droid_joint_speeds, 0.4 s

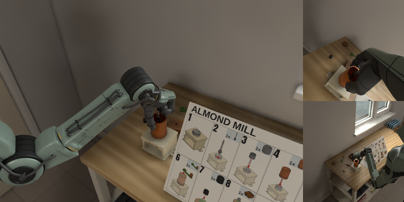R joints 38 16 102 22 -87 -33, 572 -265 142, 0 0 -100, 100 0 0, 49, tips 20 22 148, 32 89 150, 9 91 150, -13 49 72. Torso joints 752. Camera 24 -590 727, 66 42 -62, 49 -87 -6

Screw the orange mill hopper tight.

[-0.34, -0.16, 0.22, -0.99, 0.18, 1.47, 0.70, 0.000, 0.000, 0.000, 0.000, 0.000, 0.000, 0.000, 0.000, 0.000, 0.000, 0.002, -0.006, 0.000]
